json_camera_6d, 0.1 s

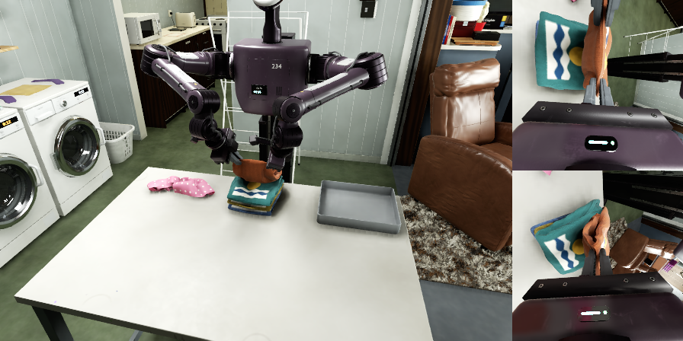R -62 -37 1148, 46 44 77, 19 -89 40, 7. L 48 -23 1124, -20 36 91, 20 -90 40, 7. Base. Camera 1513, -1 -86 -51
{"right": {"position": [-0.062, -0.037, 1.148], "rotation": [-0.867, 0.038, 0.496, 0.192, -0.895, 0.403], "gripper": 0.007}, "left": {"position": [0.048, -0.023, 1.124], "rotation": [-0.959, -0.262, -0.112, 0.198, -0.896, 0.398], "gripper": 0.007}, "base": [0.000, 0.000, 0.000]}

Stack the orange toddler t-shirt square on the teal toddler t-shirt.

{"right": {"position": [-0.066, -0.016, 1.143], "rotation": [-0.863, 0.023, 0.504, 0.197, -0.904, 0.378], "gripper": 0.006}, "left": {"position": [0.044, -0.003, 1.119], "rotation": [-0.961, -0.253, -0.113, 0.194, -0.905, 0.380], "gripper": 0.006}, "base": [0.000, 0.000, 0.000]}
